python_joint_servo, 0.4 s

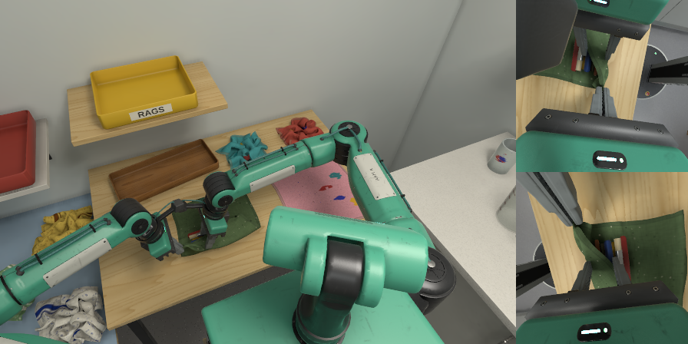R joints 90 16 -96 108 87 -69 3, 473 87 46, 1 27 -96, 100 -1 1, 40. L joints 94 59 -96 128 98 -67 -23, 449 171 80, 0 -36 -93, -100 0 0, 2. Torso joints 622. Base. Camera -68 157 921, 61 -27 -74, -39 -92 1
right.servo_j([1.579, 0.277, -1.669, 1.882, 1.527, -1.198, 0.045])
right.gripper.move(0.040)
left.servo_j([1.643, 1.031, -1.673, 2.232, 1.716, -1.170, -0.409])
left.gripper.move(0.002)
torso.move(0.622)
base.move(0.000, 0.000, 0.000)

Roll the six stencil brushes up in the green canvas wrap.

right.servo_j([1.572, 0.277, -1.674, 1.881, 1.517, -1.193, 0.045])
left.servo_j([1.642, 1.032, -1.671, 2.230, 1.718, -1.172, -0.410])
left.gripper.move(0.003)
